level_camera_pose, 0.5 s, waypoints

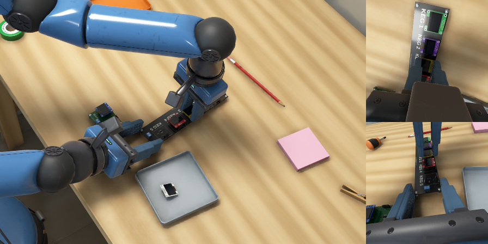R -9 975 658, 69 40 60, 66 0 -75, 49. L 81 963 721, -9 99 8, 66 12 -75, 22. Camera 1844, 5 81 58, 100 -7 0
R498744414569540560566500425049 L520741430491599508566512425022

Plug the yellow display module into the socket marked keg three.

R498744415569540560566500425040 L520741430491599508566512425037
